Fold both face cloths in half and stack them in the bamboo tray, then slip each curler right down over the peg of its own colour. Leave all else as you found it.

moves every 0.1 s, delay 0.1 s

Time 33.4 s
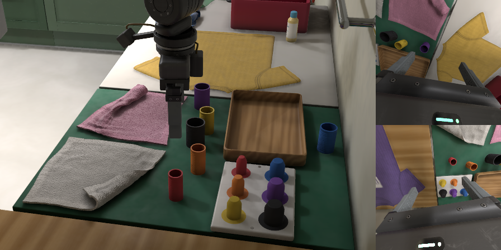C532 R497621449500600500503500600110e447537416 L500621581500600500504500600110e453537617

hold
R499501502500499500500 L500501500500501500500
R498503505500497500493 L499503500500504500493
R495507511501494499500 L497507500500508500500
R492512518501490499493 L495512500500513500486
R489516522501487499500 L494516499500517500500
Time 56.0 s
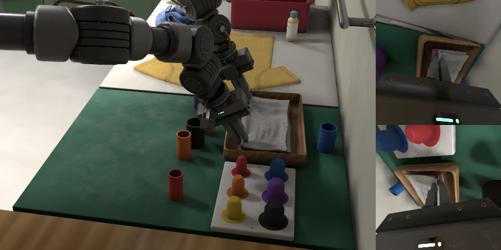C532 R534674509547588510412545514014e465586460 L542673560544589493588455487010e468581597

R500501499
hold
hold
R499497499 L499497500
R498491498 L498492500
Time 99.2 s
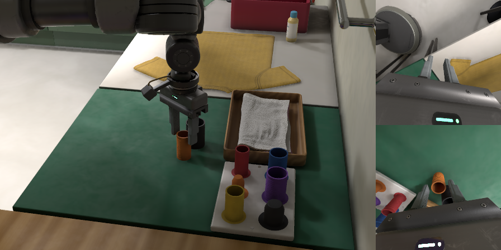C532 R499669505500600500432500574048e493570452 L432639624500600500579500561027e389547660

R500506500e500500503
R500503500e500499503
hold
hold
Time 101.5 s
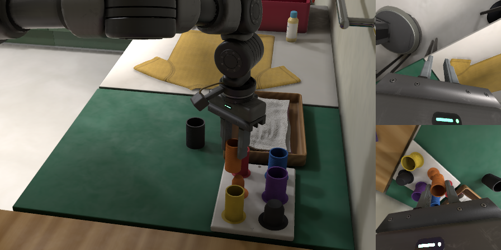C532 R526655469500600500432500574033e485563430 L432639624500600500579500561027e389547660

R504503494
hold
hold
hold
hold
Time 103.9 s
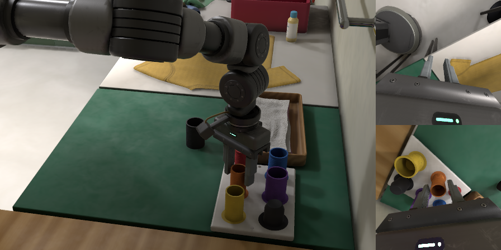C532 R528668467500600500432500574045e487571431 L432639624500600500579500561027e389547660

R499486500
R499473500
R499463503
R496458511500500500503
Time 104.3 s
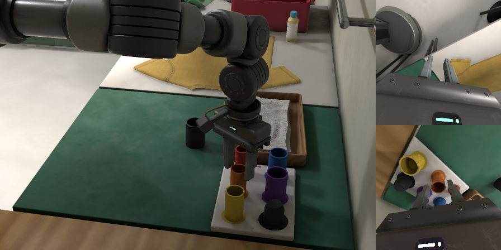C532 R528663467500600500432500574045e486569429 L432639624500600500579500561027e389547660

R491460520500500500507
R485470533e502481513
R481482543500499501505
R479493549e508487528
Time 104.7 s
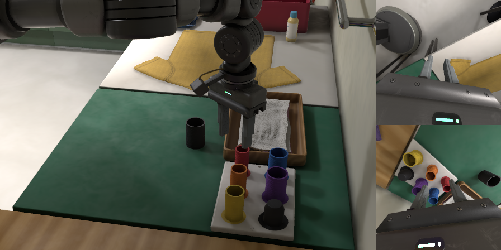C532 R524647474501600500433500574052e485561431 L432639624500600500579500561027e389547660

R479498551500500500504e509487534
R478503550e509492535
R478509549e510501537
R480519545e510510536
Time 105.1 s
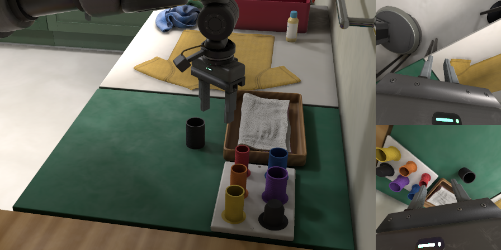C532 R516646495501600500432501574061e489556444 L432639624500600500579500561027e389547660

R483528541e510516535
R485532534e508519532
R488531529e506518528
R491523520
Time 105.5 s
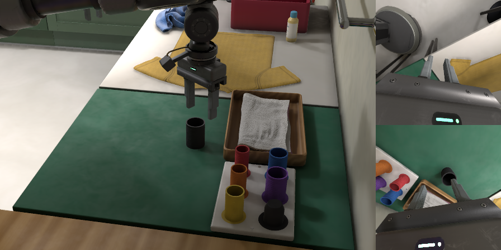C532 R509656512500600500432500574061e493562459 L432639624500600500579500561027e389547660

R494514513
R497506506
hold
hold
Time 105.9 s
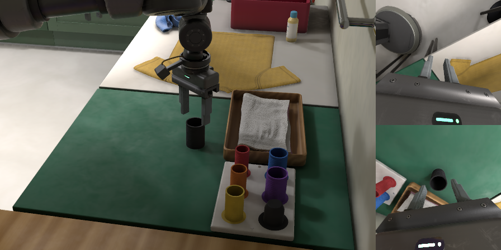C532 R506663518500600500432500574061e494566465 L432639624500600500579500561027e389547660

hold
hold
R500503500
R500508499
R500515499
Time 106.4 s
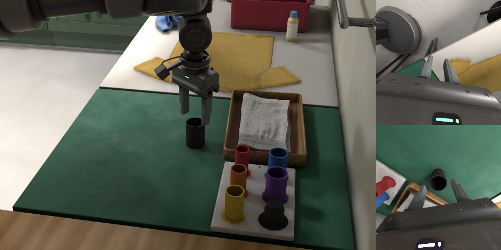C532 R506663518500600500432500574061e494566465 L432639624500600500579500561027e389547660

R501519500500500501500
R501517501
R500512500500500500480
R500506500
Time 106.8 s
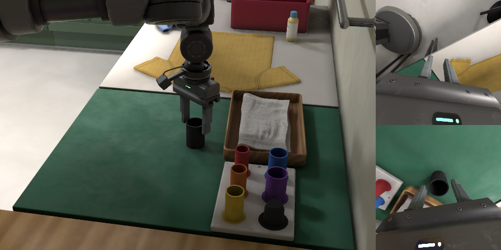C532 R506670518499600500432499573061e495571466 L432639624500600500579500561027e388547660

hold
R500501500
hold
hold
R500501500500500500495
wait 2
R501496496
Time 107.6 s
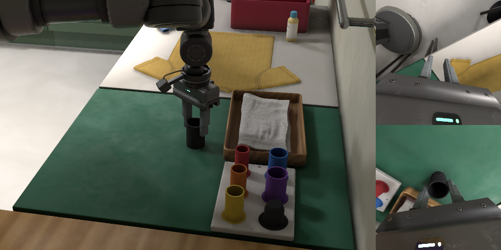C532 R506672518500600500432500574045e495572466 L432639624500600500579500561027e389547660

R504490491
R509479484
R512470477
R515464471e494475471
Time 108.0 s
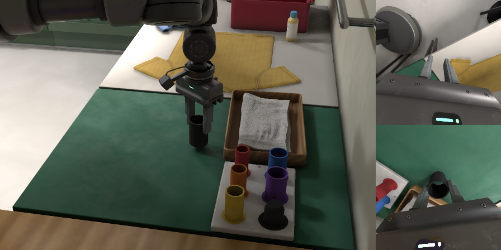C532 R509666514500600500432500574045e495570463 L432639624500600500579500561027e389547660

R517462466e492474469
R520465462e491478469
R522470458e490483468
R524479454e490490469
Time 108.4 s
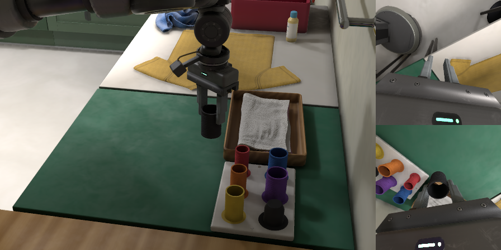C532 R516651499500600500432500574045e491560450 L432639624500600500579500561027e389547660

R525487452e491496472
R526494450e491499473
R526498450e493502478
R526500450e494503482
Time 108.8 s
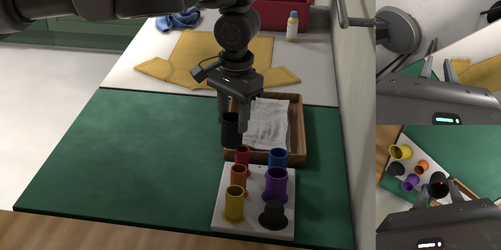C532 R526646479499600500432499574045e487557438 L432639624500600500579500561027e389547660

R526501450e494503484
R526503451e497505490
R525508452e499507494
R522515458e502513498
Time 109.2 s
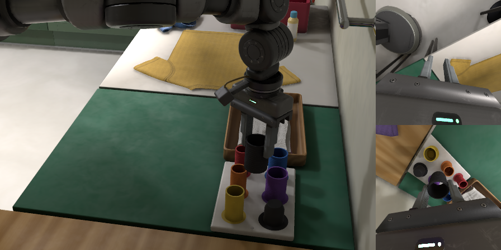C532 R537647459499600501432499574045e485559432 L432639624500600500579500561027e389547660

R518520466e504518501
R513519476e504518502
R508513486
R503506494
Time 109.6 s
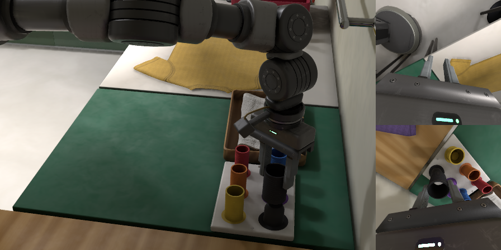C532 R543655446499600500432499574045e486565432 L432639624500600500579500561027e389547660

hold
hold
hold
hold
R499504501
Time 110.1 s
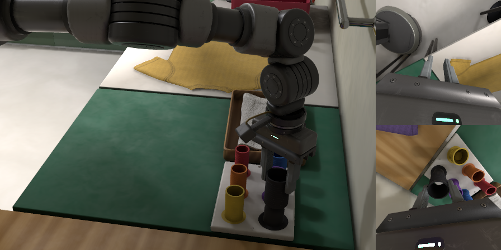C532 R544656445500600500432500574045e487567432 L432639624500600500579500561027e389547660

R498509501
R498516501
R499520500e501515498
R500522500e502516501
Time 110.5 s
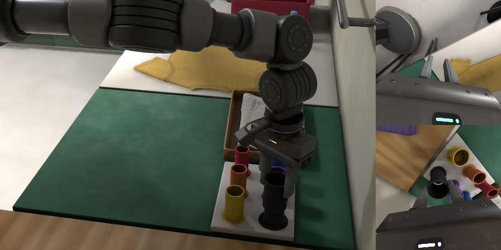C532 R543659445500600500432500574045e487569432 L432639624500600500579500561027e389547660

R500521500e502515502
R500515500
R499510500
hold
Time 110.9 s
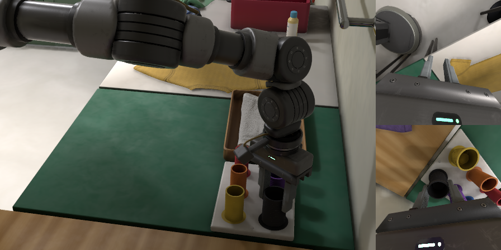C532 R543667445500600500432500574045e488574432 L432639624500600500579500561027e389548660

R499502500
hold
hold
R500501500500500500512
hold
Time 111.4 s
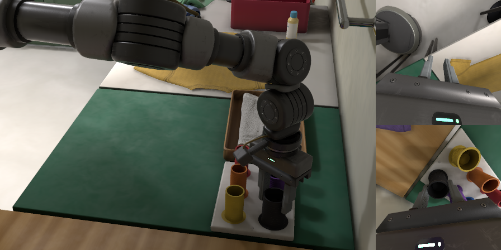C532 R543668445500600500432500574045e488575432 L432639624500600500579500561027e388547660

hold
R500499500
R499494500
R499487500
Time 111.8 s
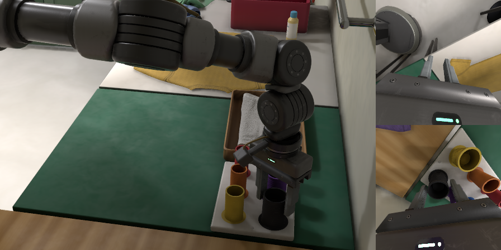C532 R543668445500600500432500574057e488575432 L432639624500600500579500561027e388547660

R499476500
R497468501500500500505
R489465504
R478466508500500500512
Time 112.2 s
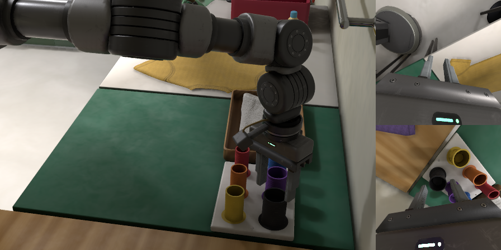C532 R542658446500600500432500574062e486570430 L432639624500600500579500561027e388547660

R467470512
R461473515500500501506e483485474
R462477514e485483480
R466481513e487486484
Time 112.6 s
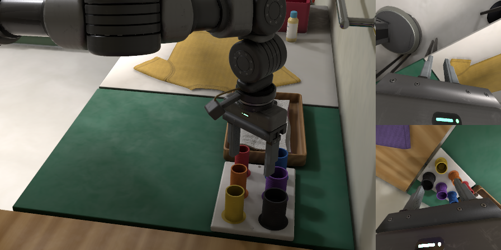C532 R529646451500600500432500574075e480564420 L432639624500600500579500561027e389547660

R475486510e491492489
R484492506e494496493
R493496502
R498499501500500500503
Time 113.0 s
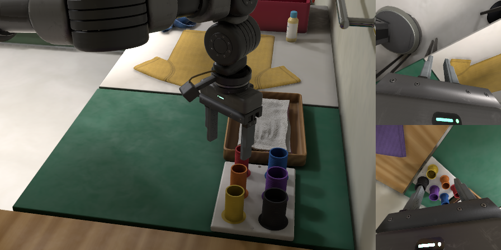C532 R520641454500600500432500574075e476560415 L432639624500600500579500561027e389547660

hold
hold
hold
hold
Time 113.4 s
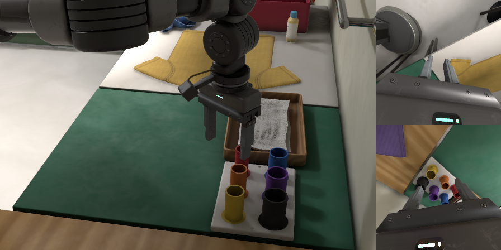C532 R520640454500600500432500574078e476559415 L432639624500600500579500561027e389547660

hold
hold
hold
R499500500
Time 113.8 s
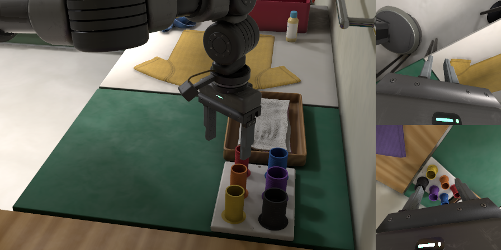C532 R520641454500600500432500574078e476559415 L432639624500600500579500561027e389547660

hold
hold
hold
hold
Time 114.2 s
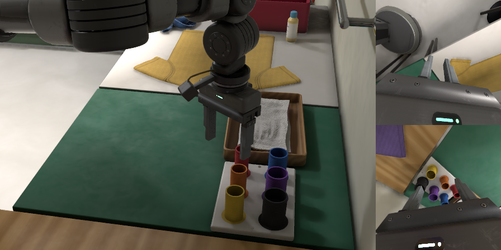C532 R520641454500600500432500574078e476560415 L432639624500600500579500561027e389547660

done
